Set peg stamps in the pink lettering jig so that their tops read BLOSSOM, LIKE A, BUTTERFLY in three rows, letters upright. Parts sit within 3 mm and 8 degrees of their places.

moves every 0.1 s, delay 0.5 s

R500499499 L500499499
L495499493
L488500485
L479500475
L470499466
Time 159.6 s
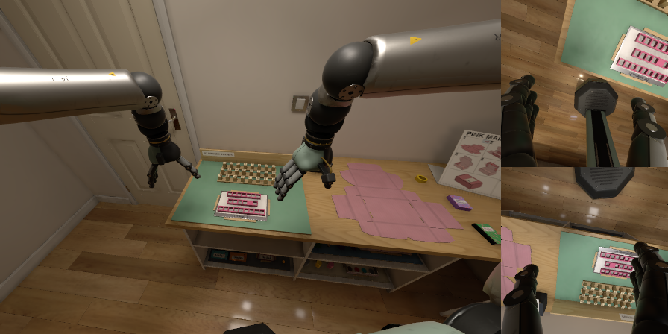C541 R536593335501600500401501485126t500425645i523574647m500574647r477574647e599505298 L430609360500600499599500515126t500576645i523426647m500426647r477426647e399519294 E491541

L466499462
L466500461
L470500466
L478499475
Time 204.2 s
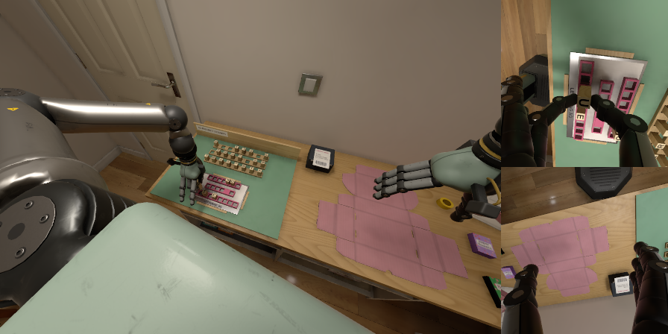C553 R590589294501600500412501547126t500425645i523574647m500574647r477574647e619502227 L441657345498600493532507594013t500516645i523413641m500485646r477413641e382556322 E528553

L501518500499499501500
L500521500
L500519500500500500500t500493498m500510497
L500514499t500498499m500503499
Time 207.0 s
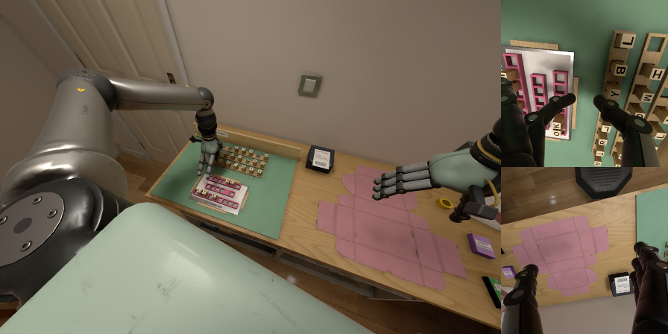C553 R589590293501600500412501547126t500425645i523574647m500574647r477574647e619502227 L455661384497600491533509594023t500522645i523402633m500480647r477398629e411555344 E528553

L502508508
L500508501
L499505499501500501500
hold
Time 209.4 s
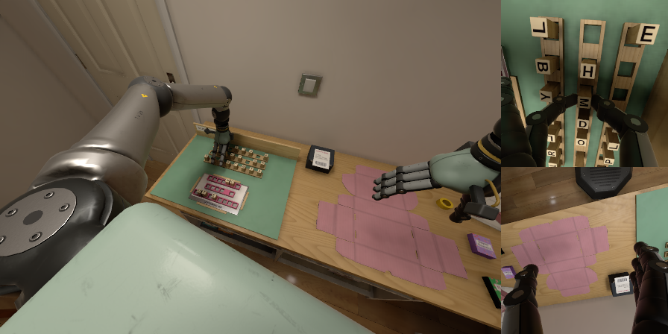C553 R589590293500600500412501547126t500425645i523574647m500574647r477574647e618502226 L463668402496600492533509594013t500516645i523406636m500485646r477407637e433561350 E528553

L515492459
L517495451500500500500
L519496448501500499500
L520498446
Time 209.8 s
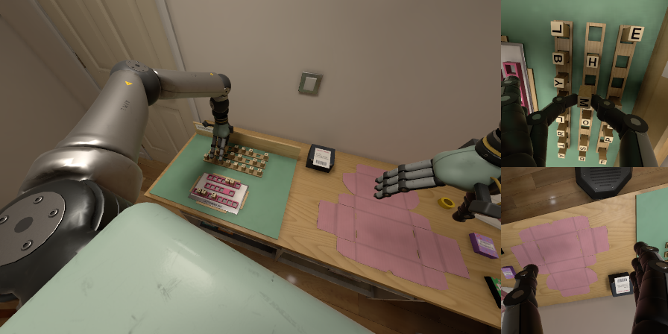C553 R589588293500600500412501547126t500425645i523574647m500574647r477574647e618501226 L464657398497600492534508594013t500516645i523411640m500485646r477414642e427553350 E528553

L520499448
L517501453
L514503460500500500500e504500502
L510505471
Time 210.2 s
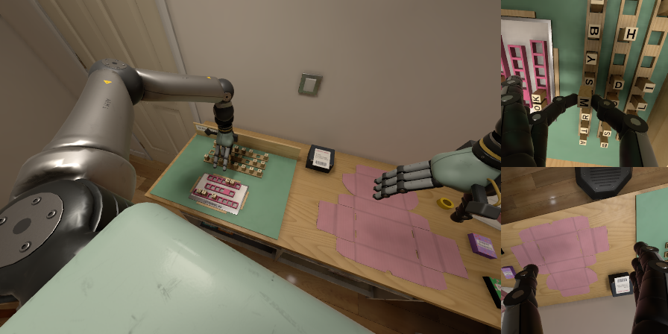C553 R589589293500600499412501547126t500425645i523574647m500574647r477574647e618502226 L472656379497600493534507594013t500516645i523413641m500485646r477415642e418552347 E528553

L508505480
L504504490
L501501496
L499499499
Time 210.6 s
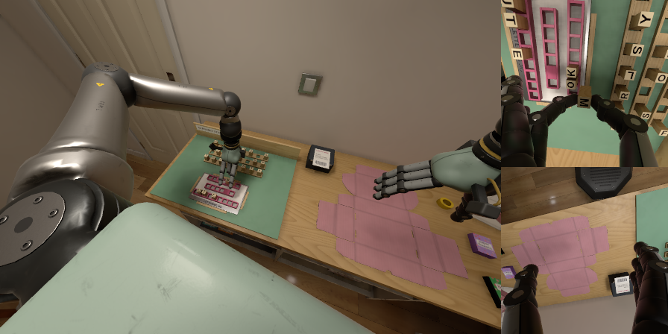C553 R589589293500600500412501547126t500425645i523574647m500574647r477574647e618502227 L479656359497600494533506594013t500516645i523413641m500485646r477415642e417553347 E528553

hold
hold
hold
L500509500
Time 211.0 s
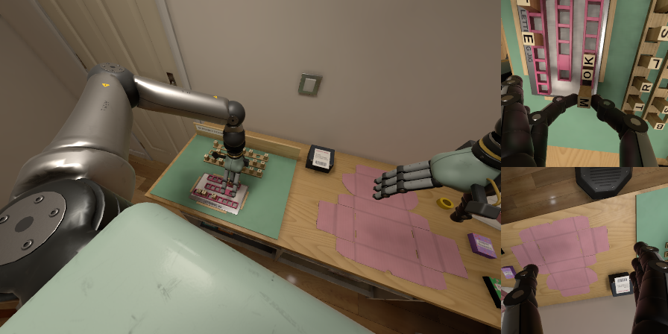C553 R589589293500600500412501547126t500425645i523574647m500574647r477574647e618502227 L481658354497600494534507594013t500516645i523413641m500485646r477415642e418554347 E528553

L501518500
L500521499
L500519500t500493498m500509497
L500514499t500498499m500503499
L500508499t500501500m500499500
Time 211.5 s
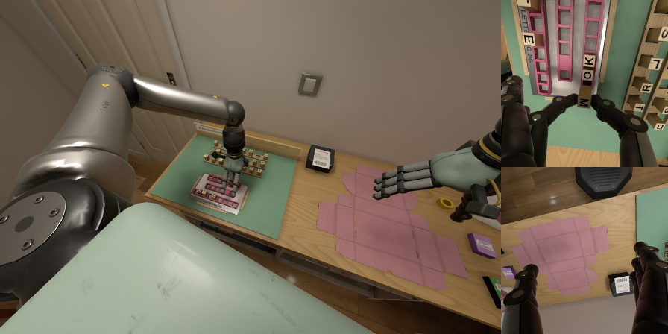C553 R589589293500600500412501547126t500425645i523574647m500574647r477574647e618502227 L481658354497600494534507594013t500516645i523413641m500485646r477415642e418554347 E528553

L499503499
Lt500501500
L500499499t500501500m500499500
Lt500503500m500497500
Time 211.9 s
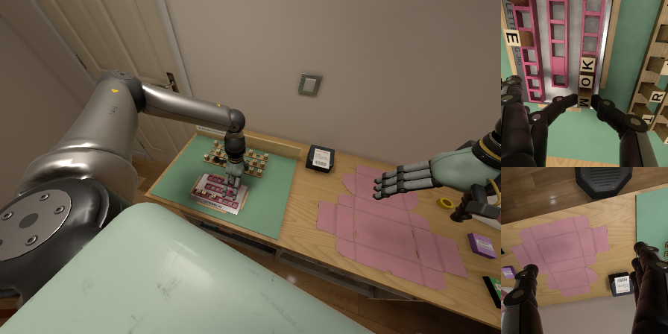C553 R589589293500600500412501547126t500425645i523574647m500574647r477574647e618502226 L482666354497600494533507594013t500516645i523413641m500485646r477415642e420558348 E528553

Lt500504500
Li500496497r500495497
L500498499i500492494r500491494
L500491499i500491494r500491494
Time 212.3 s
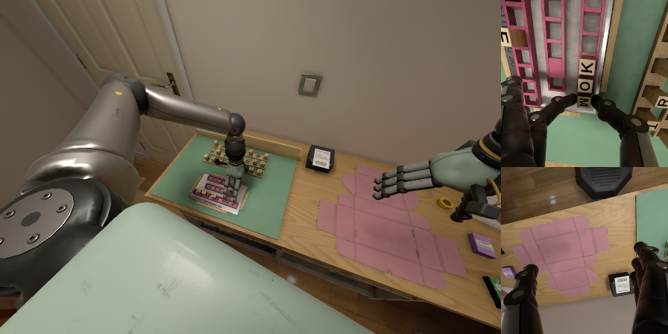C553 R589589293500600500412501547126t500425645i523574647m500574647r477574647e618502227 L481669354497600494534507594017t500518645i523413641m500483647r477415642e421560348 E528553

L501483500i500489492r500493495
L506482506i500492493r500493495
L514485513i500495495
L525489524i500496496r500496497
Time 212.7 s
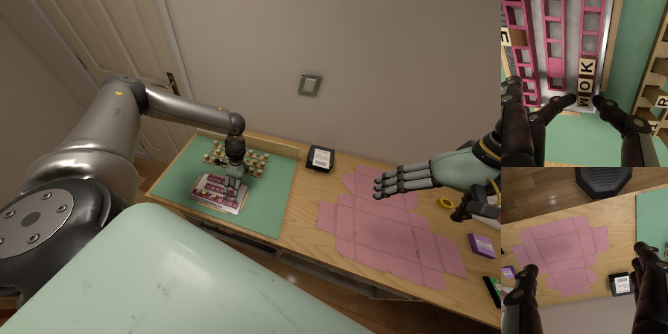C553 R589589293500600500412501547126t500425645i523574647m500574647r477574647e618502227 L482669354497600494533507594022t500521645i523413641m500481647r477414642e421560348 E528553

L534493532499500501500i500496496r500496497e543496509
L540497538r500496496e553497510
L541499540r500496497
L537500536500500500500r500496496
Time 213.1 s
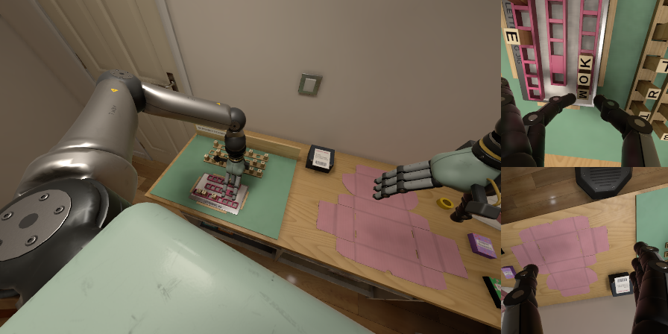C553 R589589293501600500412501547126t500425645i523574647m500574647r477574647e618502227 L484663356498600494534507594023t500522645i523401633m500481647r477404635e423557349 E528553

L532502530r500496497
L523505522i500496496
L514507515
L506509508
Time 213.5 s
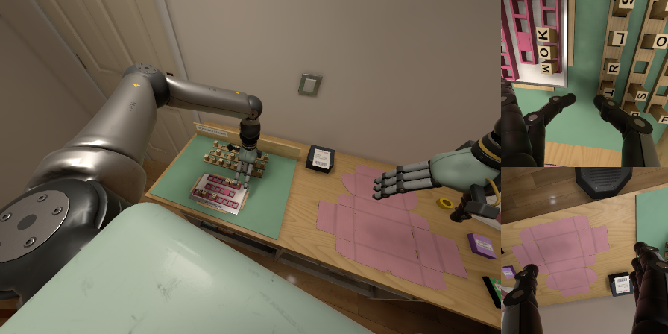C553 R589589293501600499412501547126t500425645i523574647m500574647r477574647e618502226 L499661371496600492534509594023t500522645i523402633m500481647r477401632e443555352 E528553

L501509502i500494494
L499505499
hold
Li500496496
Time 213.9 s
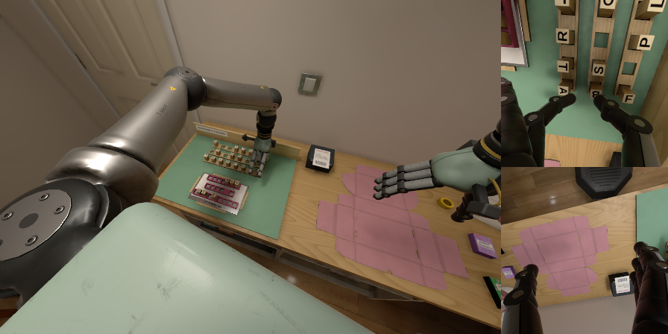C553 R589589293500600500412501547126t500425645i523574647m500574647r477574647e618501226 L511662383496600492534509594023t500522645i523402633m500481647r477398629e459559351 E528553

hold
L499500499
L499505500
L499510500t500497500m500502500
